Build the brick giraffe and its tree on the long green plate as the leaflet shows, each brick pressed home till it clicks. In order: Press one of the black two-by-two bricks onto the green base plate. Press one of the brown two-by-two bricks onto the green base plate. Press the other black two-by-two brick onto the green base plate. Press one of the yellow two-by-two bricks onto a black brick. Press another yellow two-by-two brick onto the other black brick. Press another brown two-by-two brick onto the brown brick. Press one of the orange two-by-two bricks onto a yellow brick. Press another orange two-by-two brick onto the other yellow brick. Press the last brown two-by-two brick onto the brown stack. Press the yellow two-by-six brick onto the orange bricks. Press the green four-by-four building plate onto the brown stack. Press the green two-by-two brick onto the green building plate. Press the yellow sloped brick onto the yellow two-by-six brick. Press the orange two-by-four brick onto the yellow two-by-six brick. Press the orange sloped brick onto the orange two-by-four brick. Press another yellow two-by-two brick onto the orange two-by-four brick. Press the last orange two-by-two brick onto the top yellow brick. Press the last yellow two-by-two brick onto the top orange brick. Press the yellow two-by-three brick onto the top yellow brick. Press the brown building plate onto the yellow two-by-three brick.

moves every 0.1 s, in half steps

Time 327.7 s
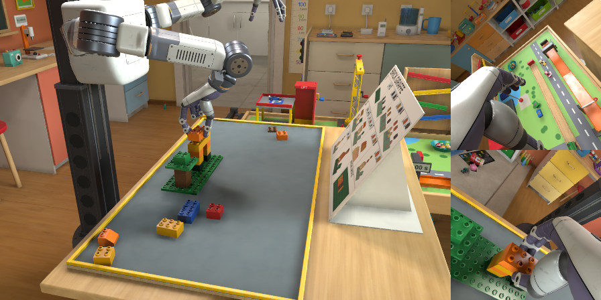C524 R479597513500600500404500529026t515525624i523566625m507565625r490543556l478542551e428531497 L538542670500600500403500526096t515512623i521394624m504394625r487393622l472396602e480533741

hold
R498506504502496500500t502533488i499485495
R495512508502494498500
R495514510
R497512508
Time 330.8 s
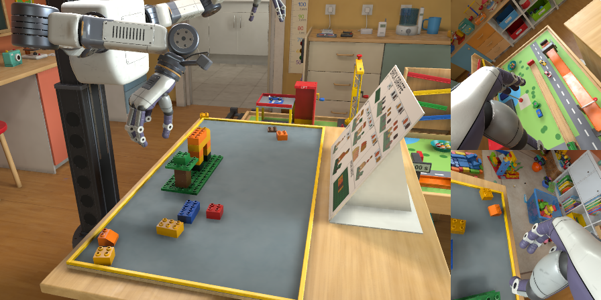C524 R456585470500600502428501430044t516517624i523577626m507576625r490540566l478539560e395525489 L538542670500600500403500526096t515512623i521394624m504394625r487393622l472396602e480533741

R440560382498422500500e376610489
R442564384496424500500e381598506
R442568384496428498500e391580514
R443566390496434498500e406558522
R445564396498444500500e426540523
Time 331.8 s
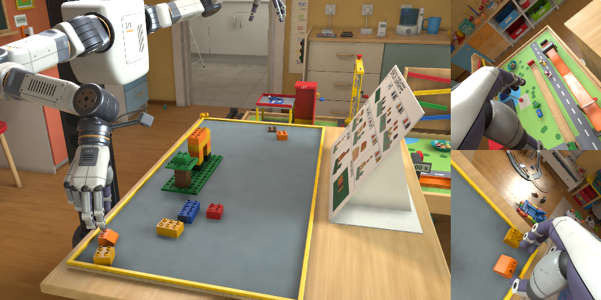C524 R436609431500600501498501400044t516517624i523577626m507576625r490540566l478539560e362550493 L538542670500600500403500526096t515512623i521394624m504394625r487393622l472396602e480533741

R498502498498500500500
hold
hold
R502520500500504500500
R504540498500508500500
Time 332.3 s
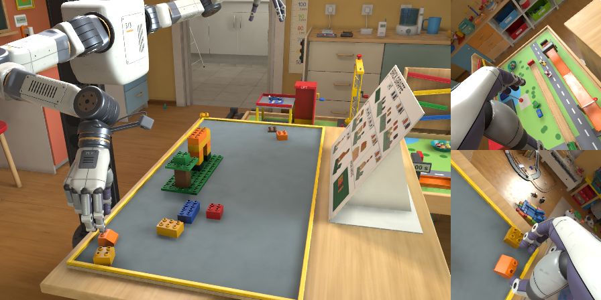C524 R436611431500600500497500400044t516517624i523577626m507576625r490540566l478539560e362550493 L538542670500600500403500526096t515512623i521394624m504394625r487393622l472396602e480533741

R504552498500508500500e525478488
R504550498e523478490
R502538500
R500522500
hold
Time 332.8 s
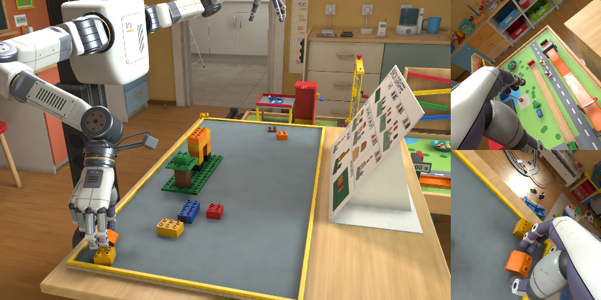C524 R436620430500600500494500400044t516517624i523577626m507576625r490540566l478539560e366546491 L538542670500600500403500526096t515512623i521394624m504394625r487393622l472396602e480533741

Rm499500501
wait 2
Rt499505501i500494500m500494500
hold
Rt500504500i500494500m500494500
Rt500505500i500494500m500494500
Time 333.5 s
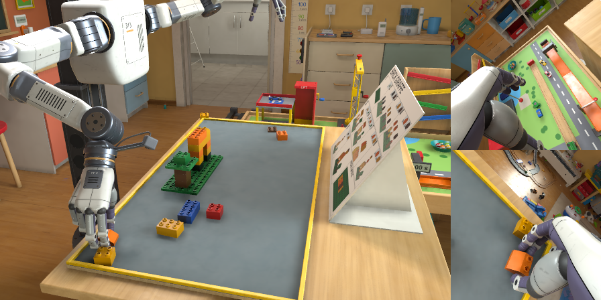C524 R436621430500600500494500400035t515521625i523571626m506571626r490540566l478539560e366546491 L538542670500600500403500526096t515512623i521394624m504394625r487393622l472396602e480533741

Rt500505500i500494500m500494500
Rt500505500i500494500m500494500
Rt501506498i500496499m500497498l501500499
Rt502520494i499491497m500491496r500500498l501500498
Rt503532489i498486495m499486494r500500497l501500497
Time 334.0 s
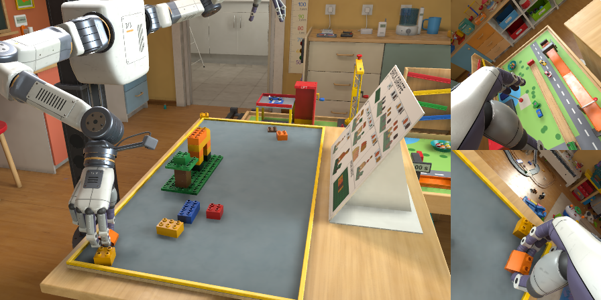C524 R436620430500600500494500400028t515523625i524566626m506566626r490540566l479539559e366546491 L538542670500600500403500526096t515512623i521394624m504394625r487393622l472396602e480533741

Rt503534487i498484494m499484493
Rt503534487i498483494r500500497l501500497
Rm500484493r500500497
Rl500500498
Rr500500497l500500498
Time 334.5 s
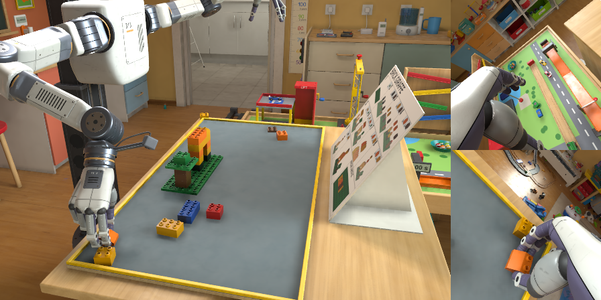C524 R436621430500600500494500400026t515525624i524566625m507566625r491540561l479539555e366546491 L538542670500600500403500526096t515512623i521394624m504394625r487393622l472396602e480533741

R502492500
R502476502t504534487r500501497l500501498
R509454519500496500500
R521432550500486500500
R533424578500474500500r499501499l500501499
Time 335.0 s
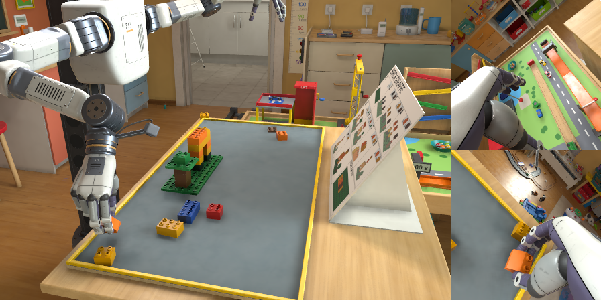C524 R438613434500600500498500400026t515525624i524566625m507566625r491541557l479540553e363547492 L538542669500600500403500526096t515512623i521394624m504394625r487393622l472396602e480533741

R543428597500462500500
R547438607500454500500e477512510
R548446612502450500500r500501499l500501499e481514509
R548448612502446500500e490508505
R550448614502444500500e496504502
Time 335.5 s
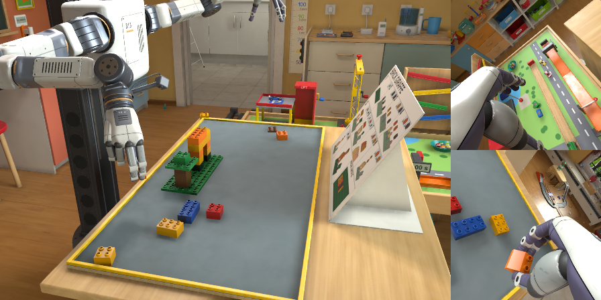C524 R450597460500600500536500407026t515525624i524566625m507566625r490542556l478542551e357549495 L538542670500600500403500526096t515512623i521394624m504394625r487393622l472396602e480533741

R550454616500440500500e506498498
R552462618500440500500e512496495
R552472620502440500500e521492491
R552478622502442500500e529490488
R552486622502446500500
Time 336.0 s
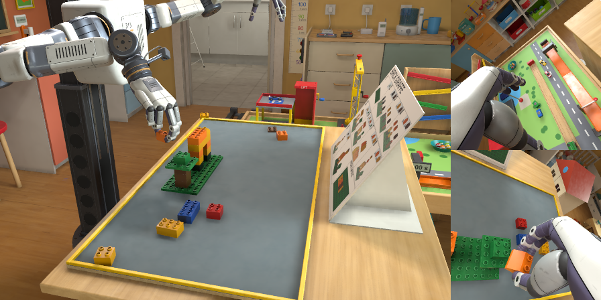C524 R462588490500600499577500436026t515525624i524566625m507566625r490542556l478542551e361548493 L538542670500600500403500526096t515512623i521394624m504394625r487393622l472396602e480533741

R554492622502448500500
R554498618502454500500t505534487r500501500
R553502610502460500500
R546512581502470500500
R533526538500480498500
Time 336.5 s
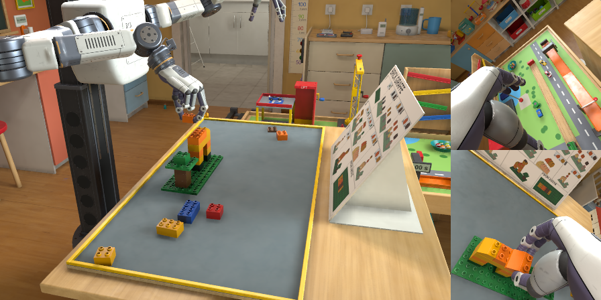C524 R474587516500600500594500466026t516525624i524566625m507566625r490543556l478542551e377542489 L538542670500600500403500526096t515512623i521394624m504394625r487393622l472396602e480533741

R520530507
R508522495
R504510494502500500500
hold
hold
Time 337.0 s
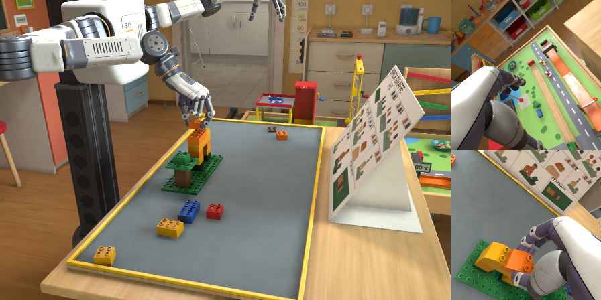C524 R478592518500600500596500472026t516525624i524566625m507566625r490543556l478542551e379541488 L538542670500600500403500526096t515512623i521394624m504394625r487393622l472396602e480533741

hold
hold
R504506496
R510512495500502500500
R510512495
R504510496
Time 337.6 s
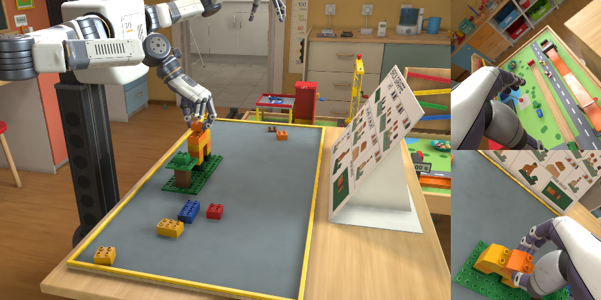C524 R479594517500600500596500471026t516525624i524566625m507566625r490543556l478542551e380541488 L538542670500600500403500526096t515512623i521394624m504394625r487393622l472396602e480533741

R500506498
R498506500
hold
hold
R500510500
R498514500
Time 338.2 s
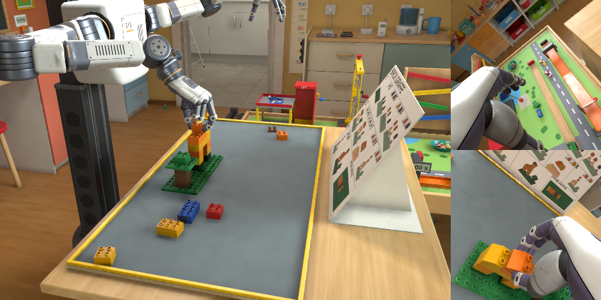C524 R479594517500600500596500471026t516525624i524566625m507566625r490543556l478542551e380541488 L538542670500600500403500526096t515512623i521394624m504394625r487393622l472396602e480533741

R498520500
R496526500
R496528500
Rt503534487
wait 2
R498516500
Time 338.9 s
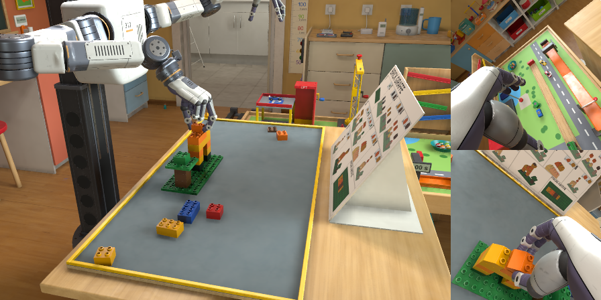C524 R479595517501600500596499471025t515526624i524566625m507566625r490543556l478542551e380542488 L537542670500600500403500526096t515512623i521394624m504394625r487393622l472396602e480533741

R498508500
R500504500
R500502498
hold
R498502498
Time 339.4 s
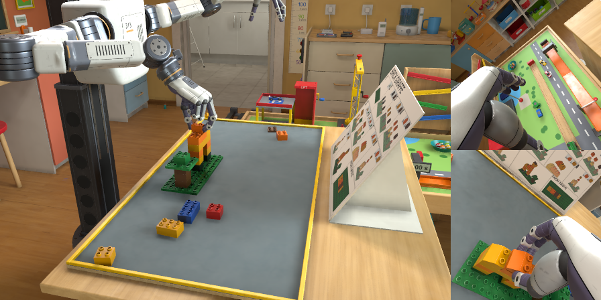C524 R479594517500600500596500471026t515526624i524566625m507566625r490543556l478542551e380541488 L538542670500600500403500526096t515512623i521394624m504394625r487393622l472396602e480533741

R498502498
R498502498
hold
R500504500
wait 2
R500508500
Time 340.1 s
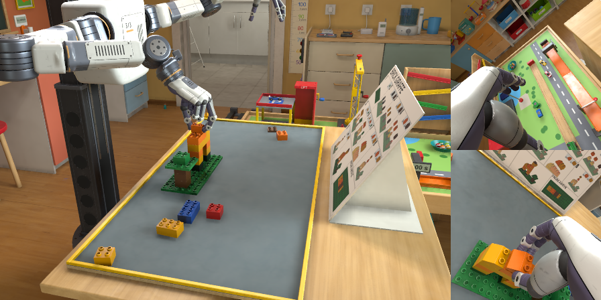C524 R479594517500600500596500471026t515526624i524566625m507566625r490543556l478542551e380541488 L538542670500600500403500526096t515512623i521394624m504394625r487393622l472396602e480533741

R498514500
R498520500
R498524502
R498522502
hold
hold
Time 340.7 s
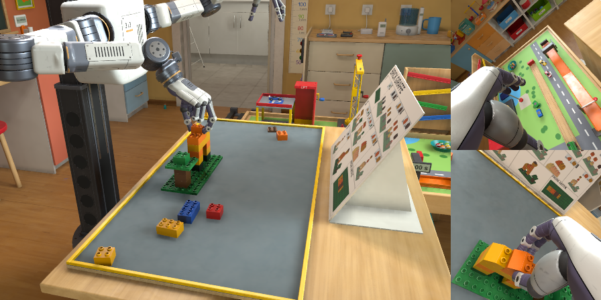C524 R479596517501600500596499471025t515526624i524566625m507566625r490543556l478542551e380542488 L537542670500600500403500526096t515512623i521394624m504394625r487393622l472396602e480533741

R498514500t503526491i498487496m499487495
R498508500t501509498i499496499m500496499
R500504500t500499500i500501500m500501500
R500502500t500497500i500503500m500503500
R500500500t500495500i500505500m500505500
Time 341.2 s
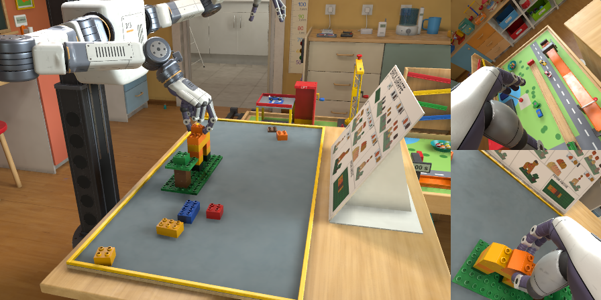C524 R479596517500600500596500471031t515523624i524569625m507569625r490543556l478542551e380542488 L538542670500600500403500526096t515512623i521394624m504394625r487393622l472396602e480533741

R500494500t500491500i500510500m500510500r500498503l501498502
R500480500t500494500i500507500m499507500r500497504l500499502
R502462506500504500500t500497500r500498506l501498506
R514444535500524500500l500499504e546472497
R525434568500548500500t500501500r500500503
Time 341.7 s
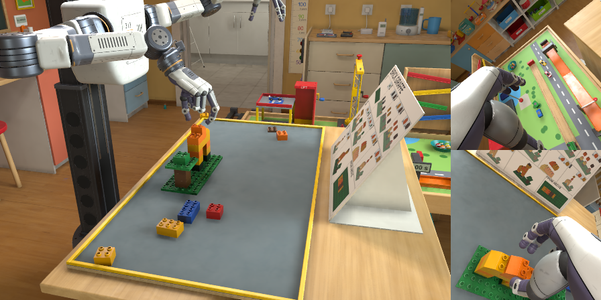C524 R480587521500600501592500462045t515516624i524576625m506577625r490540562l478540556e383540488 L538542669500600500403500526096t515512623i521394624m504394625r487393622l472396602e480533741

R539456599498570500500r500500502l500500502
R546488619498582500500r500500502
R549510626500588500500r500500502
R548516624500592500500r500500502l500500502
R542518621500596500500e699456630
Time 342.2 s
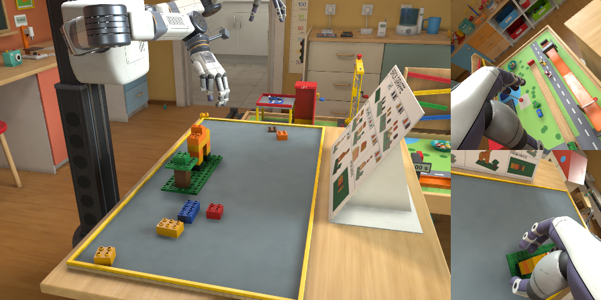C524 R491586549500600500544500410044t515517624i524576625m506577625r490540565l478539559e431527499 L538542670500600500403500526096t515512623i521394624m504394625r487393622l472396602e480533741

R536520621500598500500e666438652
R522520620500600500500e629430661
R506526619500600500500e597440659
R488534615500602500500e574464643
R472540610500600500500e557504610
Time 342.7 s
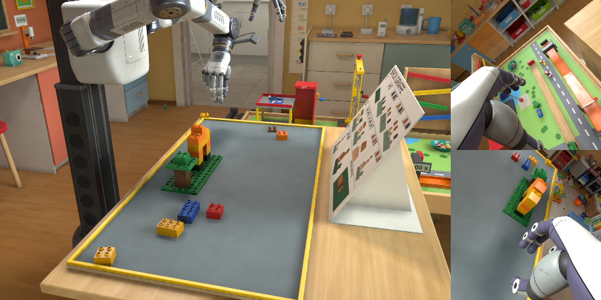C524 R494591575500600499468499405044t515517624i524576625m506577625r490540566l478539560e462513537 L538542670500600500403500526096t515512623i521394624m504394625r487393622l472396602e480533741

R460546612502600500500e546534581
R454548615502598500500e538552559
R452550619502596500500e531562542
R450552621504594500500
R452550615504582500500
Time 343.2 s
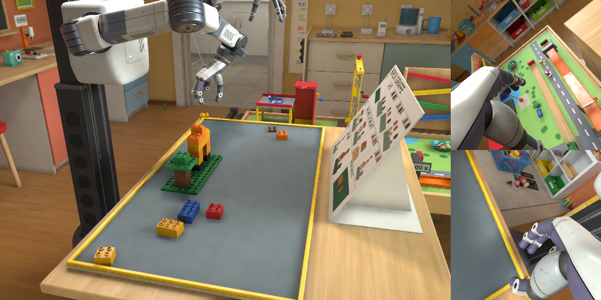C524 R482604607500600499406500467044t515517624i524576625m506577625r490540566l478539560e472525553 L538542670500600500403500526096t515512623i521394624m504394625r487393622l472396602e480533741

R459546603502566500500
R471538576502544500500
R485526543504522498500e506530506
R495514516504508498500e502522494
hold
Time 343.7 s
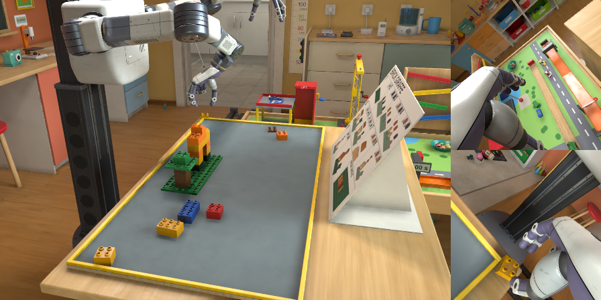C524 R477611621500600499400500493044t515517624i524576625m506577625r490540566l478539560e474532558 L538542670500600500403500526096t515512623i521394624m504394625r487393622l472396602e480533741

R500502500
hold
hold
R498518498500504500500
R498534496500506500500
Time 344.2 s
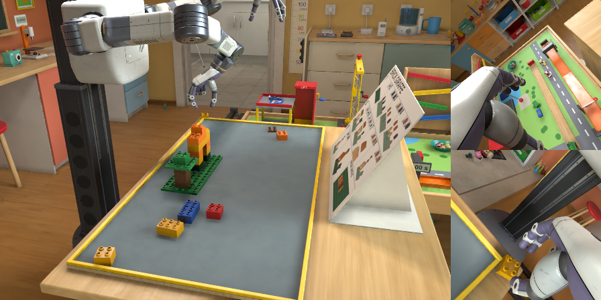C524 R477613620500600500400500495044t515517624i524576625m506577625r490540566l478539560e474533557 L538542670500600500403500526096t515512623i521394624m504394625r487393622l472396602e480533741

R498544496500506500500
R500542498
R500532500
R500520500e500524496
R500508500
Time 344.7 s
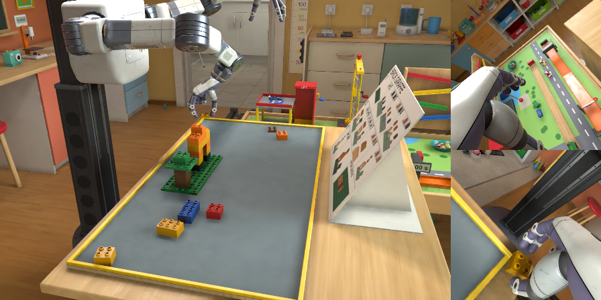C524 R477621620500600500400500497044t515517624i524576625m506577625r490540566l478539560e475539557 L538542670500600500403500526096t515512623i521394624m504394625r487393622l472396602e480533741

hold
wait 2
Rt500505500i500495500m500495500
hold
hold
Rt500504500i500496500m500496500
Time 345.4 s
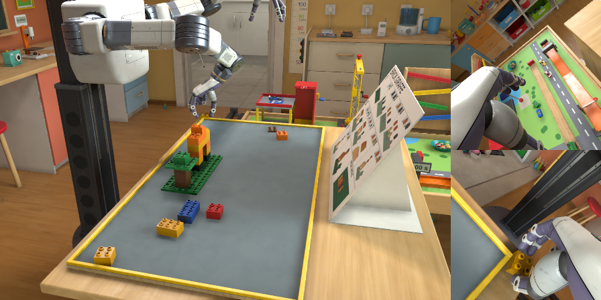C524 R477621620500600500400500497036t515521624i524572625m506572625r490540566l478539560e475540557 L538542670500600500403500526096t515512623i521394624m504394625r487393622l472396602e480533741

Ri500496500m500496500
Rt500503500i500496500m500496500
Rt500504500i500496500m500496500
Rt500499500i499500500m500498500
Rt501512497i499495498m500495498r500500499l501500499
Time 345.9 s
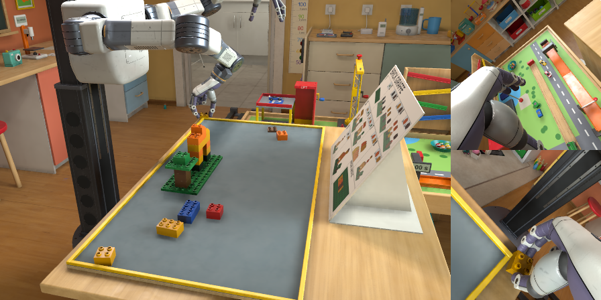C524 R477621620500600500400500497030t515523625i524568625m506568625r490540566l478539560e475540557 L538542670500600500403500526096t515512623i521394624m504394625r487393622l472396602e480533741

Rt503525493i498489497m500490496r500500497l501500497
Rt504534487i498484495m499485493
Rt503532488r500500497l501500497
Rt503532488i498483495m499484494r500500497l500500498
Rl500500498
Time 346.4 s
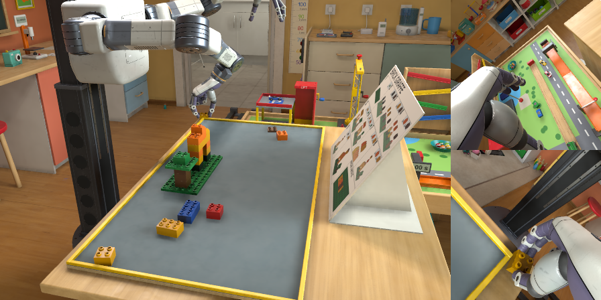C524 R477621620500600500400500497026t515526624i523567625m505567625r490540561l479540555e475540557 L538542670500600500403500526096t515512623i521394624m504394625r487393622l472396602e480533741

R500498500r500500497l500500498
R500484500
R500462498r500501497l500501498
R501428484500502500500
R500402466500504500500
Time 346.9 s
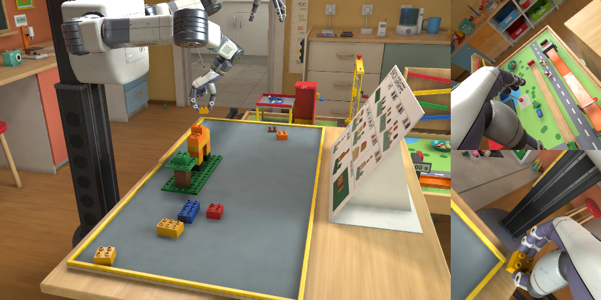C524 R477611618500600500400500497026t515526624i523567625m505567625r490541558l479541553e474536555 L538542670500600500403500526096t515512623i521394624m504394625r487393622l472396602e480533741

R501396434500506500500r499501498l500501498
R500408408500508500500
R500424390500508502500
R500432382500508502500t502532488r500502499
R500436380500510502500
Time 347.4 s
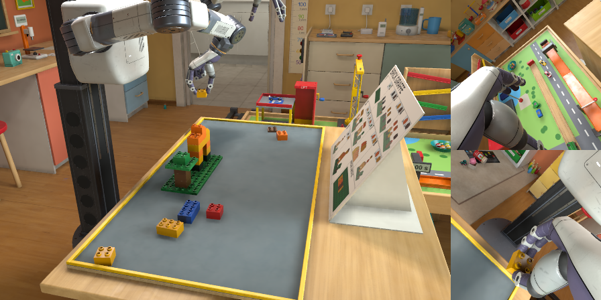C524 R477590594500600500400500504026t514526624i523567625m505567625r490543556l478541551e464523533 L538542670500600500403500526096t515512623i521394624m504394625r487393622l472396602e480533741

R502436380498512500500
R502442380498510500500e427468421
R505450376498510502500
R507466372500510502500
R509480368500512500500
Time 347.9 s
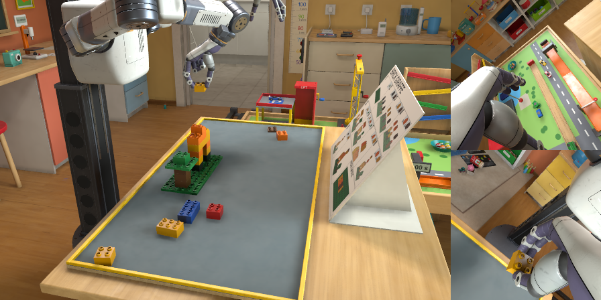C524 R478578563500600501401500513026t514526624i523567625m505567625r490543556l478541551e446517513 L538542670500600500403500526096t515512623i521394624m504394625r487393622l472396602e480533741

R507494364498512500500
R505500364498510502500
R503502364498510502500e446496466
R503502364498510500500e452488475
R503500364498510500500e457496477
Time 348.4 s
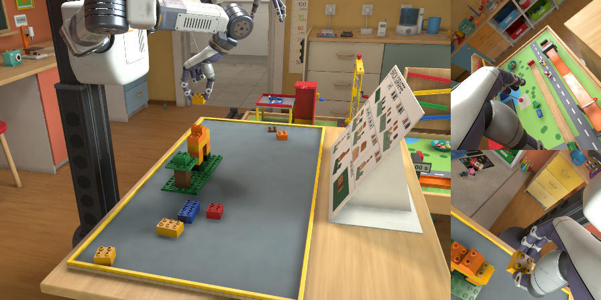C524 R479577529500600501403500523026t514526624i523567625m505567625r490543556l478541551e431519501 L538542670500600500403500526096t515512623i521394624m504394625r487393622l472396602e480533741

R501506368498508500500
R500528386498506500500
R498550412498506500500
R495560456
R495556492498502500500
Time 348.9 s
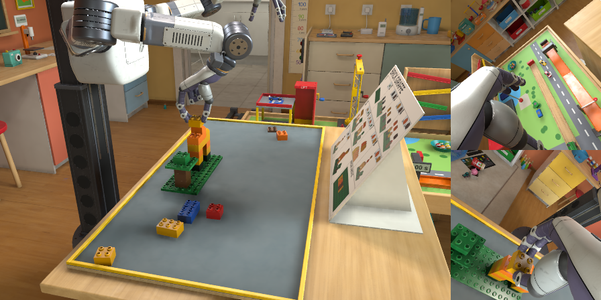C524 R478587508500600501404500527026t514526624i523567625m505567625r490543556l478541551e426524497 L538542669500600500403500526096t515512623i521394624m504394625r487393622l472396602e480533741

R495538510
R497520508
hold
hold
hold
R496506502
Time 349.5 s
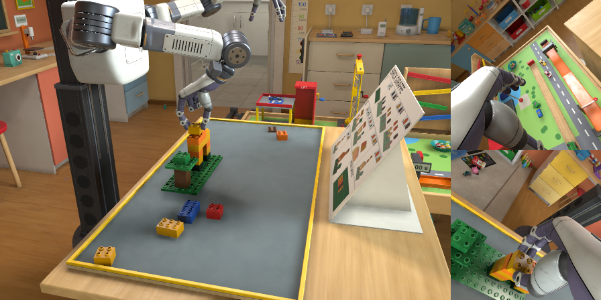C524 R478590509500600500404500528026t514526624i523567625m505567625r490543556l478541551e426526496 L538542670500600500403500526096t515512623i521394624m504394625r487393622l472396602e480533741

R492512503
R492514503
R496510504
R498506502
R500504500
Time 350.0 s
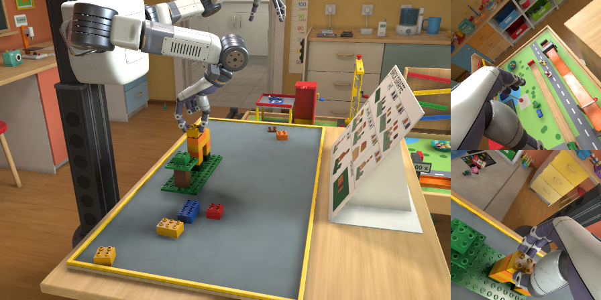C524 R477593510500600500404500528026t514526624i523567625m505567625r490543556l478541551e425527496 L538542670500600500403500526096t515512623i521394624m504394625r487393622l472396602e480533741

R500504500
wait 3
R498504500
R498510500
R498516500
R500524500
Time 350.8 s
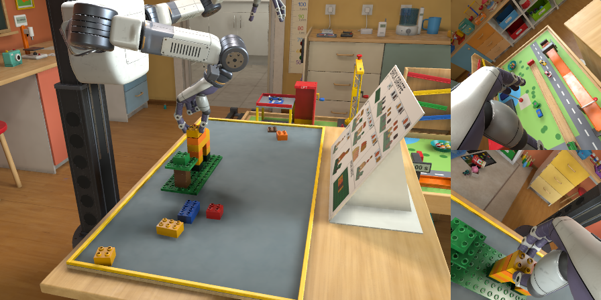C524 R476593510500600500404500528026t514526624i523567625m505567625r490543556l478541551e425527496 L538542670500600500403500526096t515512623i521394624m504394625r487393622l472396602e480533741

R500528500
R500526500t504533487
hold
R500524500
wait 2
R500516500t502517496i499492498m500492498
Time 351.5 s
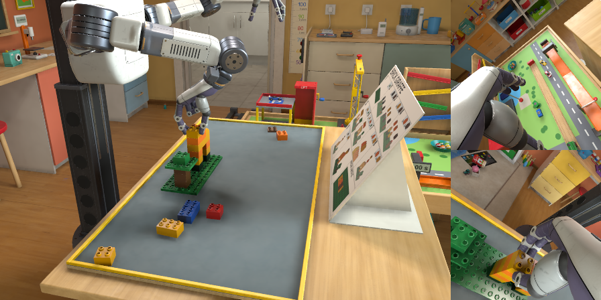C524 R476594510501600500404501528026t515526624i523566625m506566624r490543556l478541551e425528496 L537542670500600500403500526096t515512623i521394624m504394625r487393622l472396602e480533741

R500508500t499500500i500499500m500499500e502494502
R500504500t500498500i500502500m500502500
R502500500t500497500i500504500m500504500
Rt500492500i500510500m500509500r500499502l500499501
R500494500i500509500m500510500r500496503l501497503
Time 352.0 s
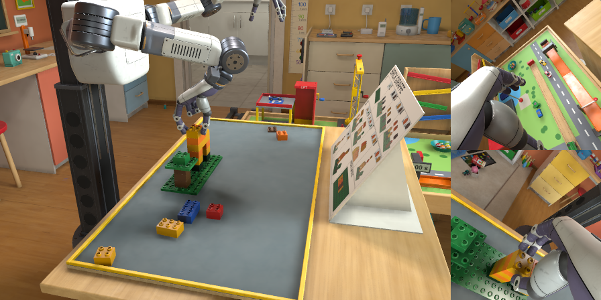C524 R476594510500600500404500528040t514519624i523573625m506573625r490542557l478541551e425527496 L538542670500600500403500526096t515512623i521394624m504394625r487393622l472396602e480533741

R500480500t501496500i500505500m500506500r500499505l501498505
R504462504500496500500m500501501r500499504
R528442524500478500500r500501505
R559436550500456500500t500501500r500499505l500500502
R587462574498436500500e597456571
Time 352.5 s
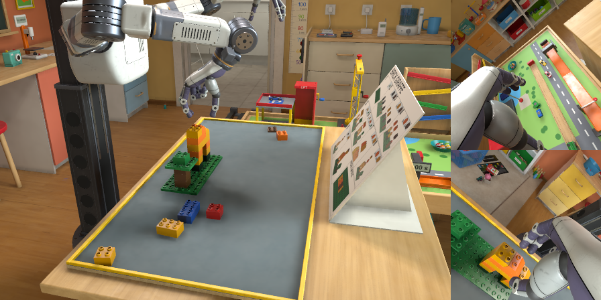C524 R484583516500600501400500508044t515517624i523576625m506576626r490540564l479539557e430522500 L538542669500600500403500526096t515512623i521394624m504394625r487393622l472396602e480533741

R602496587498424500500r500500502l500500502e608464588
R606516590498416500500m501500500r500500501e610482596
R604524587500412500500l500500502e598502593
R599530583500412500500e584510590
R597538581500410500500e570516585
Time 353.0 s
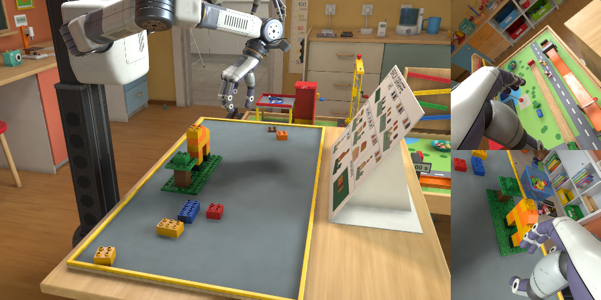C524 R507586536500600500416500446044t515517624i523576625m507576626r490540566l478539559e455519522 L538542670500600500403500526096t515512623i521394624m504394625r487393622l472396602e480533741

R595546581500410498500e561520580
R595554581500412498500e553524578
R597560581500414498500e547538573
R597564581500418498500
R591562574500428498500
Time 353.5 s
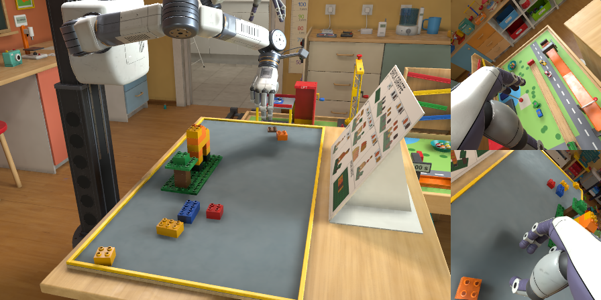C524 R533601558499600500481500402044t515517624i523576625m507576626r490540566l478539559e469527542 L538542670500600500403500526096t515512623i521394624m504394625r487393622l472396602e480533741

R582556566500442498500
R555542544500466498500
R528528524500484498500
R510514505
hold
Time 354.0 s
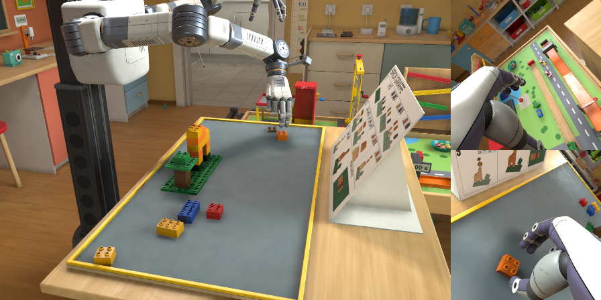C524 R543609566500600500504500400044t515517624i523576625m507576626r490540566l478539559e473534553 L538542670500600500403500526096t515512623i521394624m504394625r487393622l472396602e480533741

hold
R500500500
hold
R502508498
R500526496
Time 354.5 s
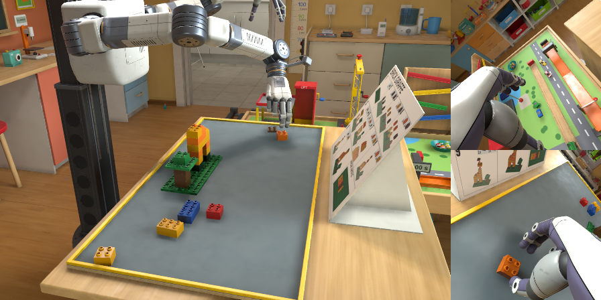C524 R543610566500600500503500400044t515517624i523576625m507576626r490540566l478539559e473534553 L538542670500600500403500526096t515512623i521394624m504394625r487393622l472396602e480533741

R500540496
R500546498
R502538498e502534500
R500526500e498530494
R500512498
